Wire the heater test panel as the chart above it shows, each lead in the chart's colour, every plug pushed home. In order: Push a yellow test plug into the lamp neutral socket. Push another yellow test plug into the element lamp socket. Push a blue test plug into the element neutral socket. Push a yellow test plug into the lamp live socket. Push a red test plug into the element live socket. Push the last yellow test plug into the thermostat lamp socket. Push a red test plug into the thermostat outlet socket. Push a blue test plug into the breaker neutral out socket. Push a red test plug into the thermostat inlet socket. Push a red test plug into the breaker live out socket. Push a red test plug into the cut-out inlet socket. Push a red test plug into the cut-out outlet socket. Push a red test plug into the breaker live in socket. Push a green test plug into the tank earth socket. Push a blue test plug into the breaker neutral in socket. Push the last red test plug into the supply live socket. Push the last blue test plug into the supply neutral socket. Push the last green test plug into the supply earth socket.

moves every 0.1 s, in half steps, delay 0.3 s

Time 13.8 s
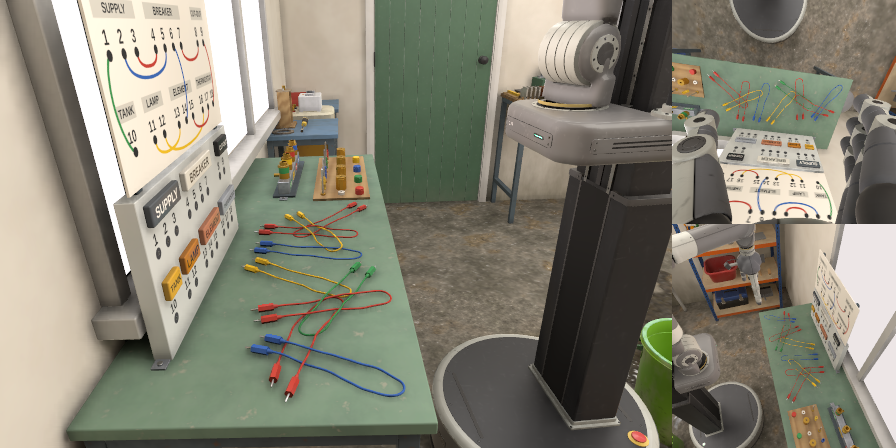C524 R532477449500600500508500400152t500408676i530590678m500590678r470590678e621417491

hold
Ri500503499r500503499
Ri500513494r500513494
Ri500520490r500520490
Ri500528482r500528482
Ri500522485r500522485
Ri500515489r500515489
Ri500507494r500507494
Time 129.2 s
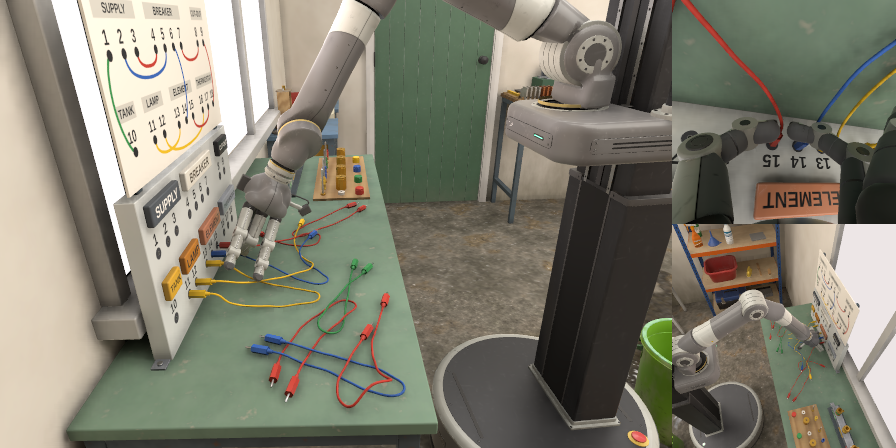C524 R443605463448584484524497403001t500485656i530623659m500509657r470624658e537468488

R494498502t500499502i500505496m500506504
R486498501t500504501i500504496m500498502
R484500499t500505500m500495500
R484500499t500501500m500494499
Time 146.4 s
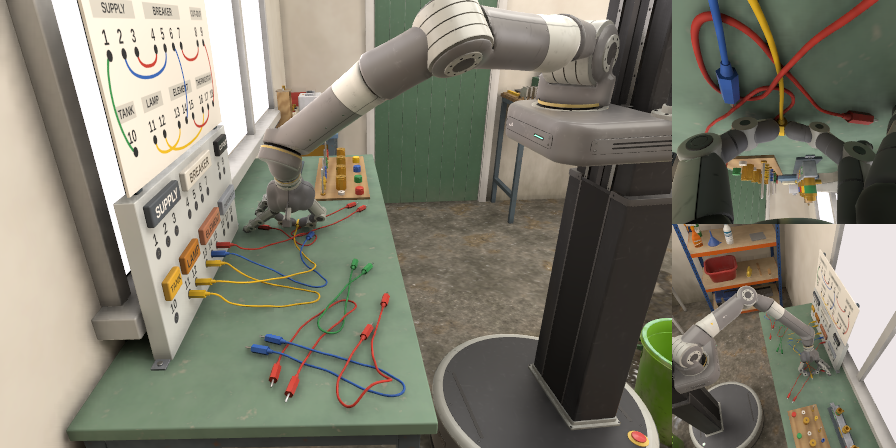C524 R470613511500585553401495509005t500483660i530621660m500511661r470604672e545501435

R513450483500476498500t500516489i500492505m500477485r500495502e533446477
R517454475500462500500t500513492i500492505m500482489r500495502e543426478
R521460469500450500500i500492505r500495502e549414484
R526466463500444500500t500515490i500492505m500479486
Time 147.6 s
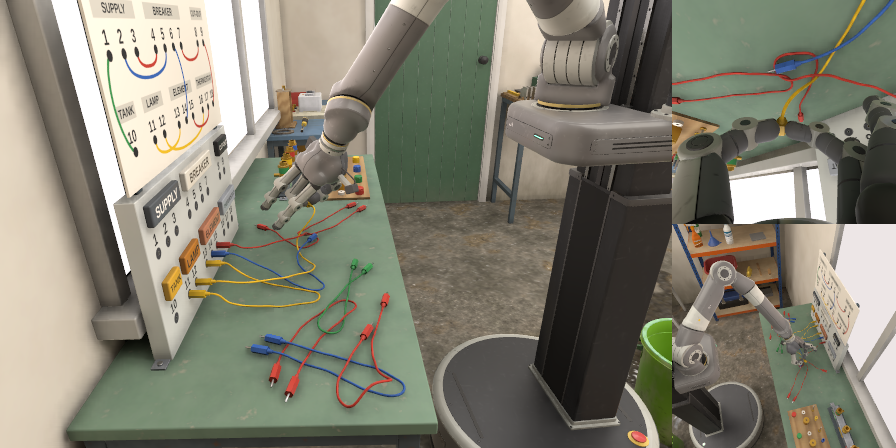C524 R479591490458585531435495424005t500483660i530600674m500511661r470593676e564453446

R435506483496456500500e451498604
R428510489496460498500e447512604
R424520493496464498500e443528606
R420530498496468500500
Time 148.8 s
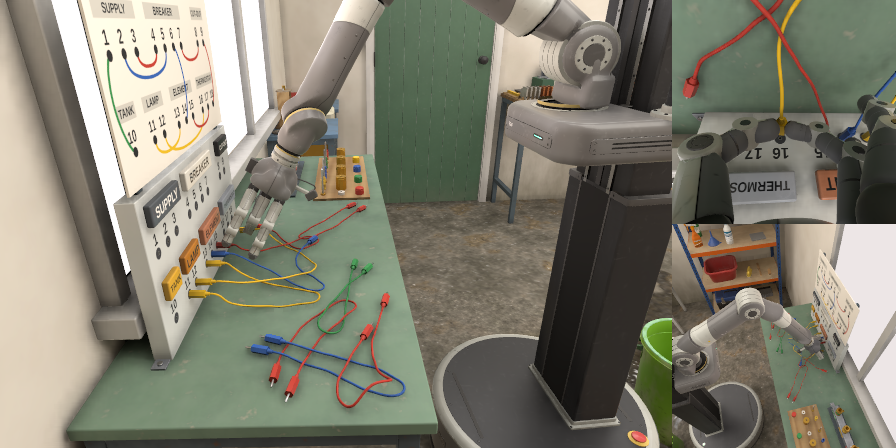C524 R445602480449586493502493400005t500483660i530594676m500511661r470595676e539464492

Ri500499500r500499500
Ri500502499r500502499
R498500500i500503498r500503499
R494500502500498502500i500503499r500503499
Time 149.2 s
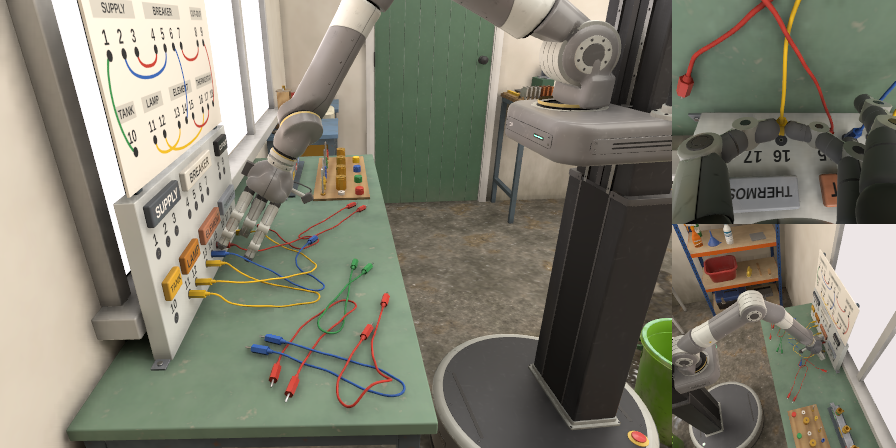C524 R444603480449586493502493400005t500483660i530590678m500511661r470590678e539465492

R492498502500496502500
R490498502500496502500
R490498502500496502500i500501500r500501500
R490498502500496502500
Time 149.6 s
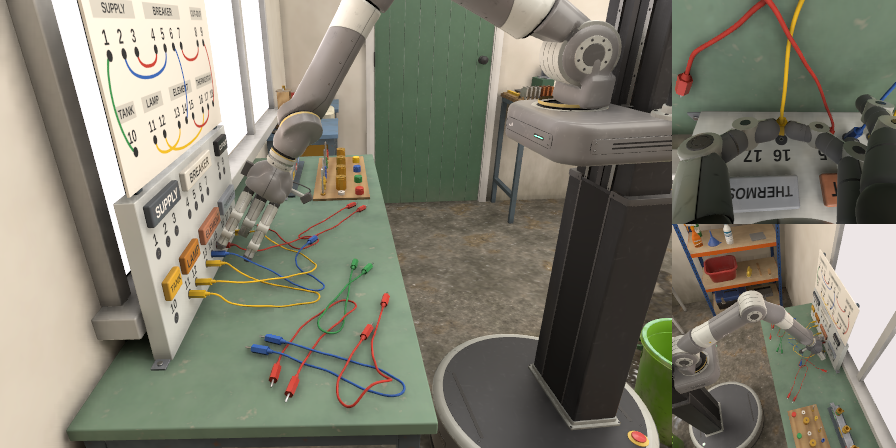C524 R443603480448585492504493400005t500483660i530593677m500511661r470593677e539466493

R490498502
R490500500498498500500
R490502500
R490502502
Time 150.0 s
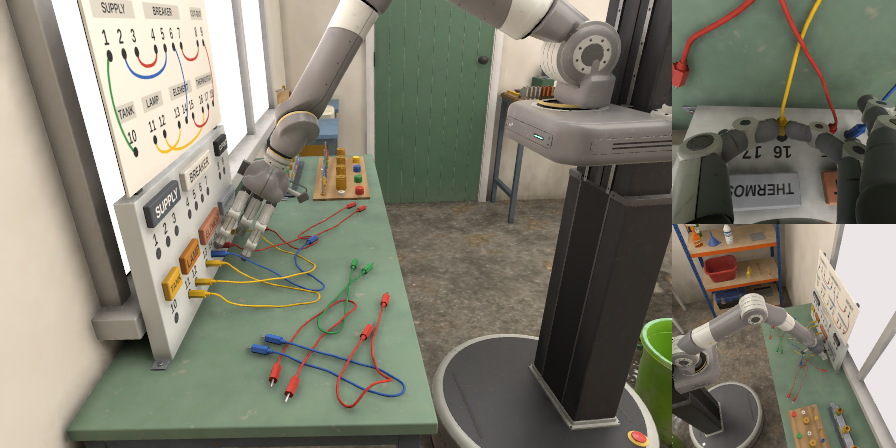C524 R440602480447585491506493400005t500483660i530595677m500511661r470594677e538467496

R488500499t500515491m500479487
R484498499t500516490m500477485
R482498499t500519487m500473481
R478498499t500521486m500471479
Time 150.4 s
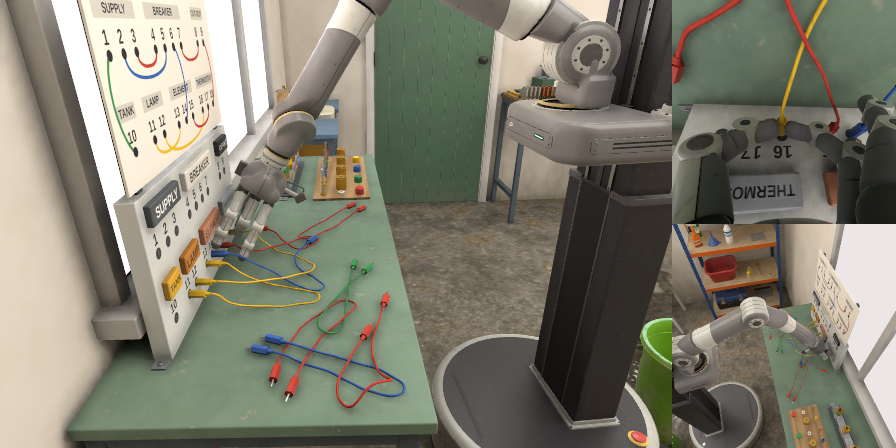C524 R439603480448585490507493401005t500483660i530595677m500511661r470595676e537468499

R474496499t500522484m500468476
R472496497t500523484r500499500
R470496497
R466496496
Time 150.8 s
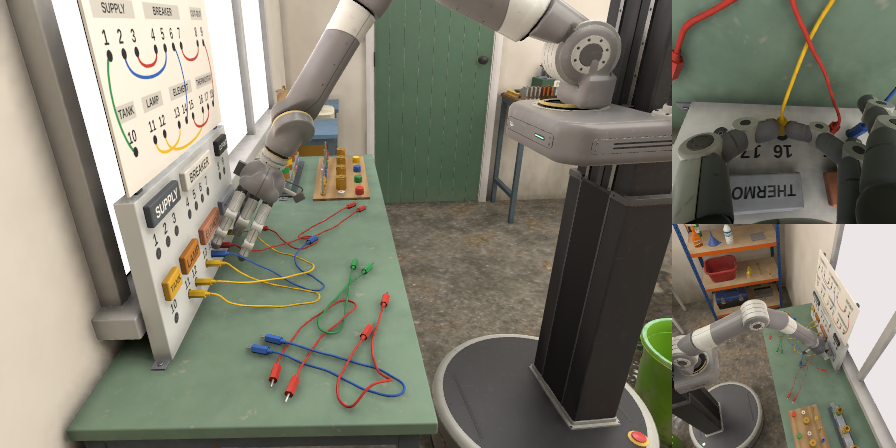C524 R438603480448585489509493401005t500483660i530595677m500512661r470595676e537469502

R464494496
R464494496
hold
hold
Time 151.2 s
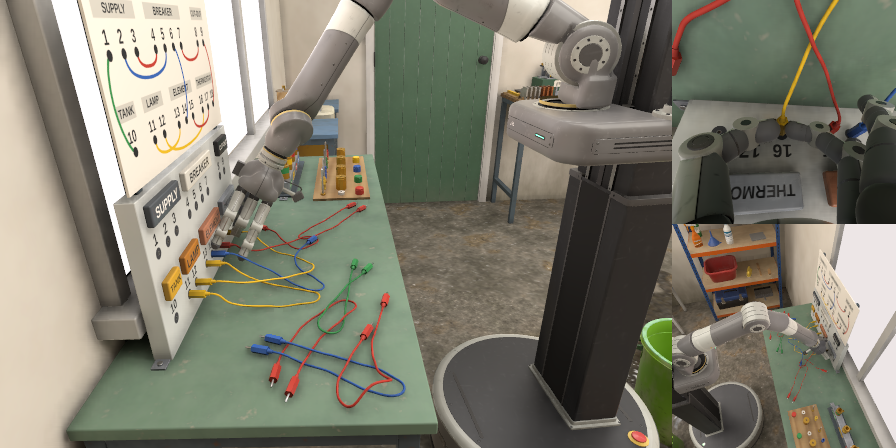C524 R438602480448585488512493401004t500485659i530595677m500512662r470595676e537471504

hold
hold
R472496495498518498500t500520486m500466473
R476494495501518488500
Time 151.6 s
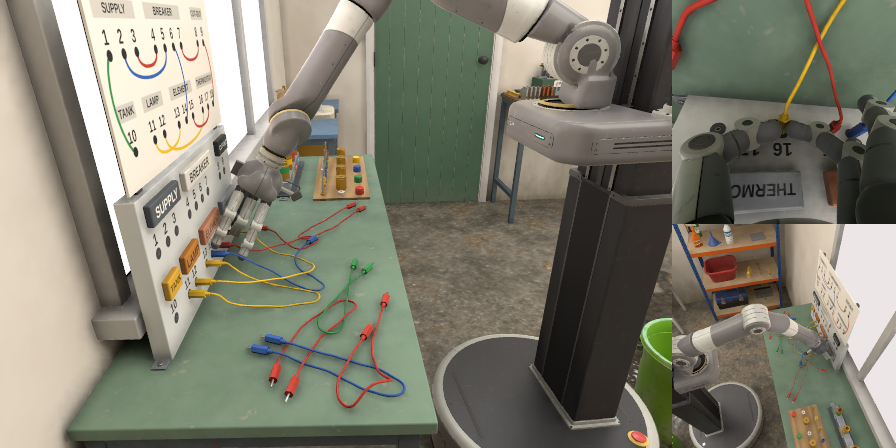C524 R437602480448585487514494401003t500486659i530595677m500513663r470595676e537471505

R480492495501516478500
R482494495499518482500
hold
R478494495500518496500
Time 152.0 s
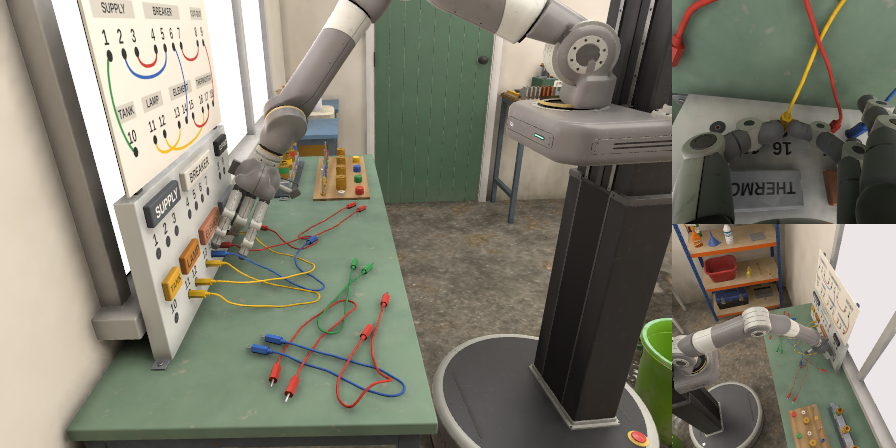C524 R437602480455589488515494401002t500488657i530595677m500514665r470595676e537473510

R474494497
R470494497t500516489m500464470
R468494497
R466492496
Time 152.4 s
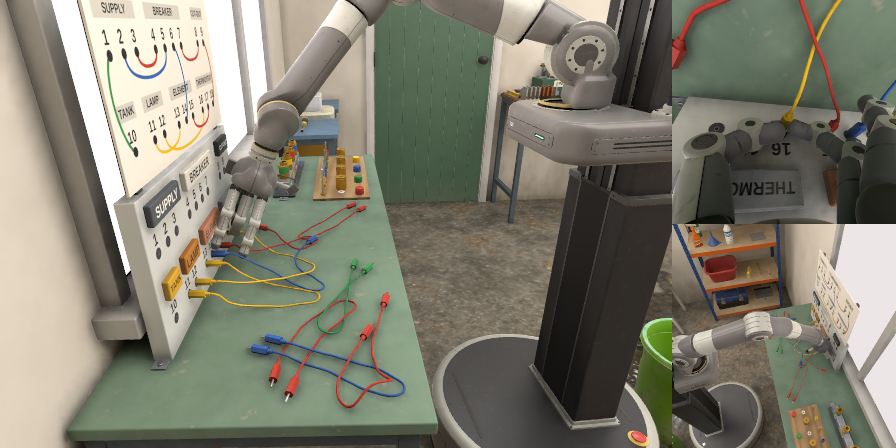C524 R437602480457589487515493401002t500489656i530595677m500514665r470595676e536474511

R466492495
hold
hold
R474492495503520484500
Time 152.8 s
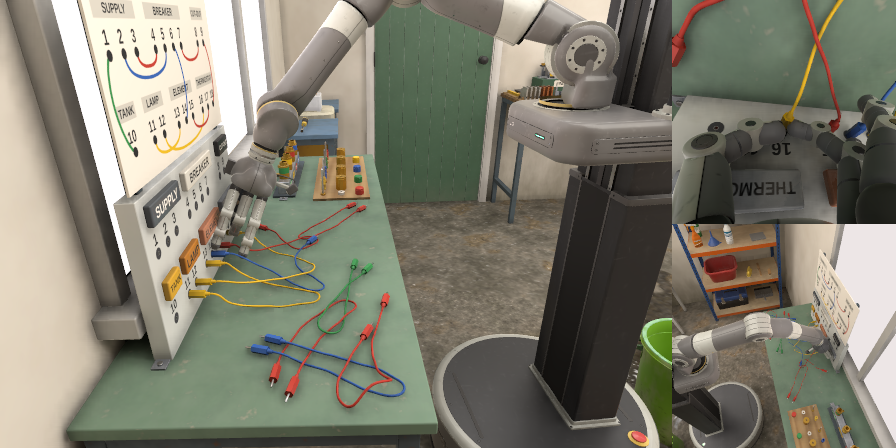C524 R437602480457589487516493402001t500489656i530595677m500514665r470595676e536475512

R478492495503520476500
R480492495
R478494493503522488500
R474494493
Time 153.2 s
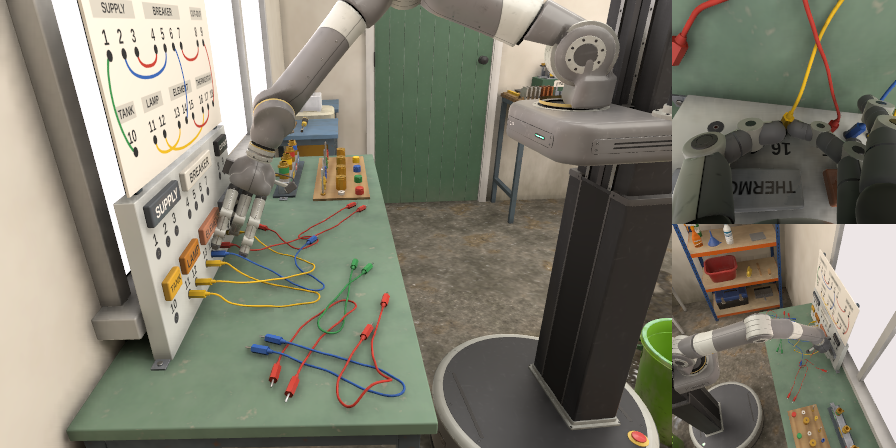C524 R437601480463592487517493402001t500489656i530595677m500514665r470595676e536477513

R470494495
R466494495
R464492492
R462492492
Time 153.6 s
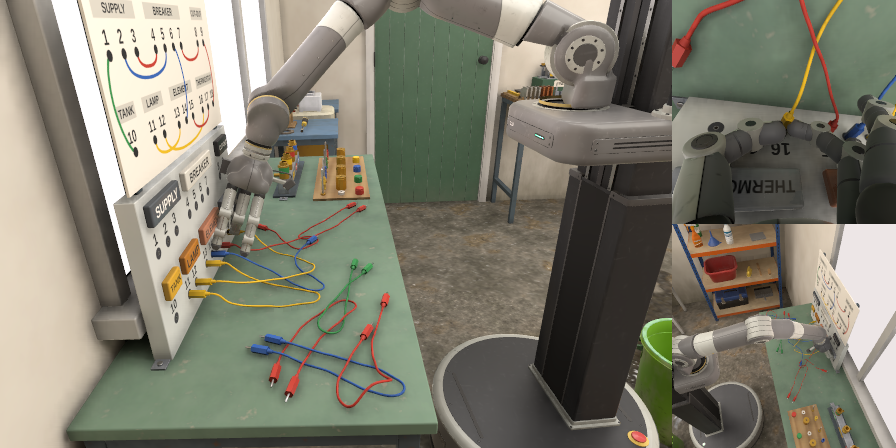C524 R437601480464592487516493402001t500489656i530595677m500514665r470595676e535477513

R460492492
hold
hold
R480496497500512496500t500507496m500479487
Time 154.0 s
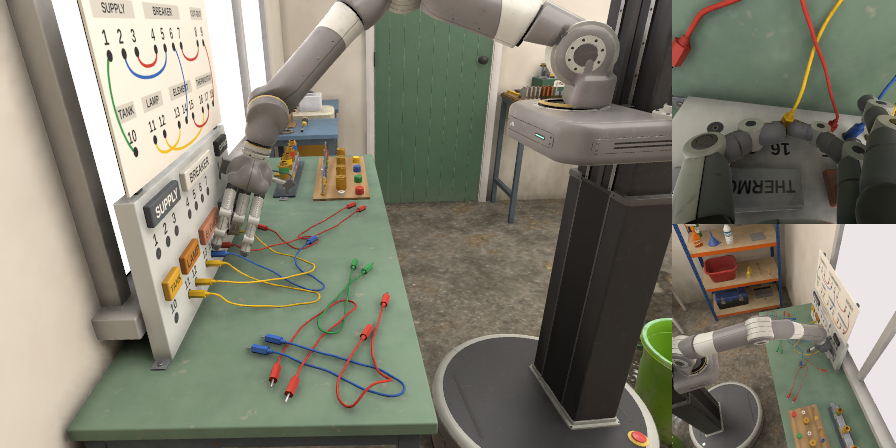C524 R437601480464592487517492402001t500490655i530595677m500514665r470595676e535478514

R496500502500504498500t500499501m500499500
R502500504502506496500t500497502m500501500r500502499
R504500500500510496500t500495502m500507502
R516506497500514506500t500494501m500507500
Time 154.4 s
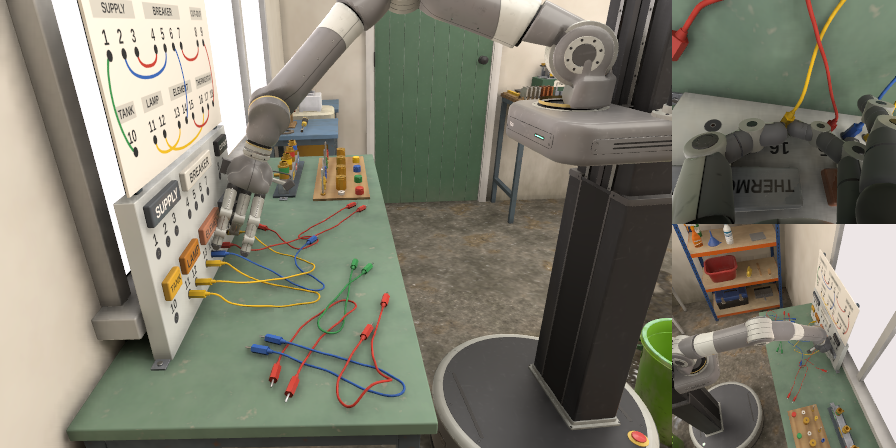C524 R437602480463591485521492403000t500492654i530595677m500510663r470593677e536477516

R528512497497514518500t500489502i500509496m500510498r500507497
R530516495497512520500t500487503i500517491m500505497r500520489
R526518495497512518500t500487503i500517490m500501497r500520488
R514512497499508514500t500490503i500515490m500498498r500519488
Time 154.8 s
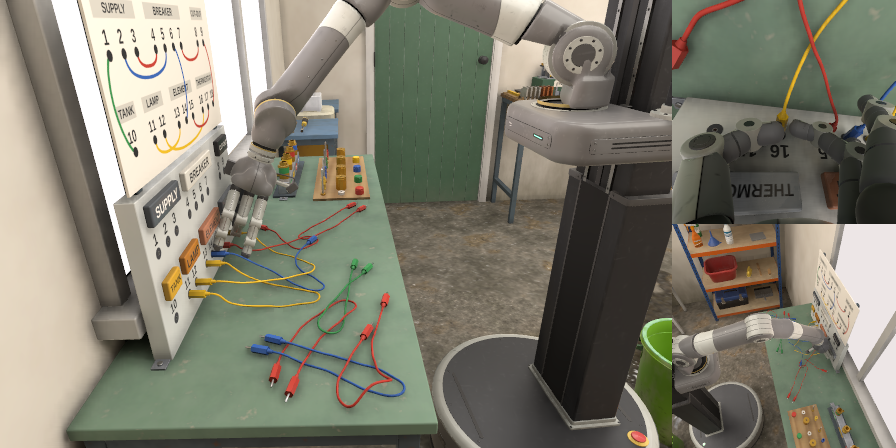C524 R440603480456589487515493401009t500486655i530596676m500518664r470596676e537472510

R504500500500504508500t500500501i500513490m500498498r500513491
Rt500504500i500512490r500509493
Ri500509493m500499499r500504496
Rt500506500m500494500r500503497
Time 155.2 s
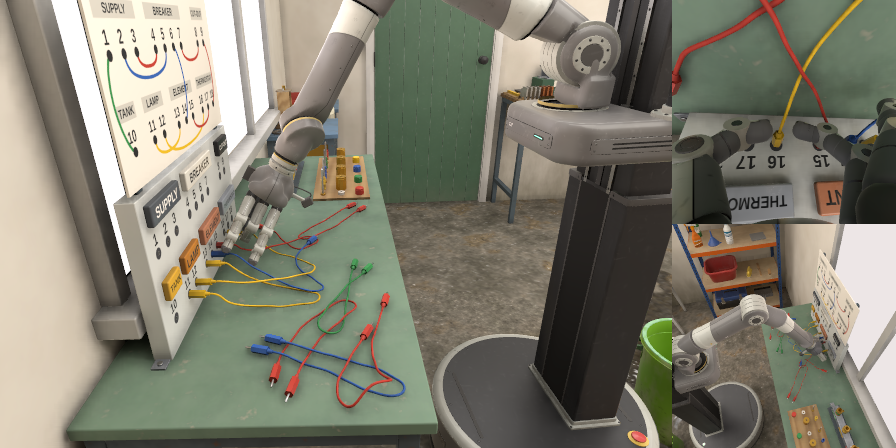C524 R443605479446583488510493401022t500474658i530615664m500519661r470620661e538467495

Rm500495500
Rt500504500m500495500
Rt500504500
Rt500499500
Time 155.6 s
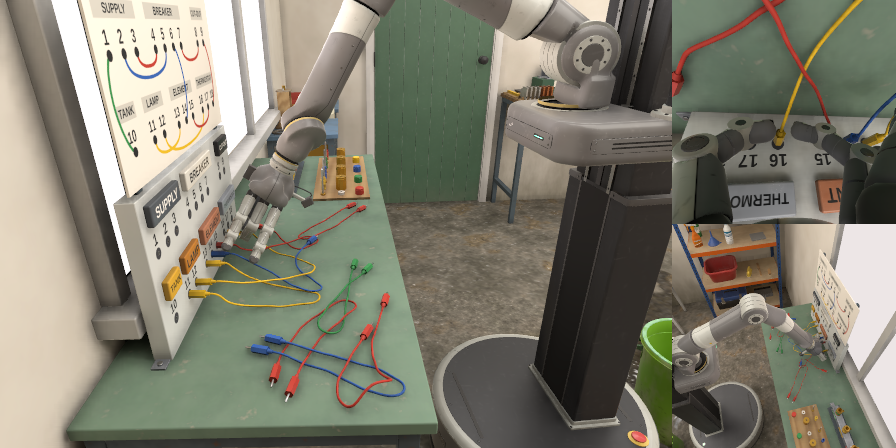C524 R443605479446583488510493401011t500481658i530625657m500515660r470621660e538467495

Rt500502498i500499501m500494497r500502498
Rt500502500i500500499m500499500r500503497
Rt500503499i500499501m500495498r500502498
R498500500t500502500i500501499m500503501r500503497
